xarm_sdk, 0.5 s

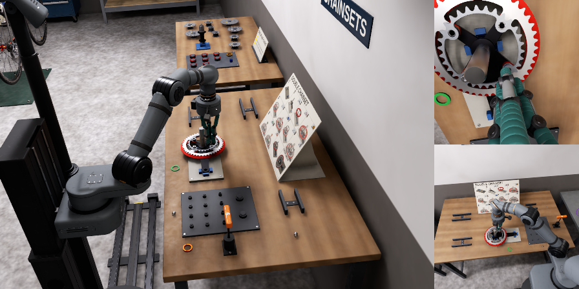R 490 375 84, -1 0 -100, 81 58 -1, 12. Base. Camera 449 -1100 1070, 4 82 -57, 100 -8 -5
arm.set_servo_cartesian([489.6, 374.9, 84.4, -179.5, -0.5, 125.6])
arm.set_gripper_position(80)
base.move(0.0, 0.0, 0.0)

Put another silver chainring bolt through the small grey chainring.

arm.set_servo_cartesian([492.8, 377.3, 82.9, -180.1, -0.4, 126.6])
arm.set_gripper_position(58)
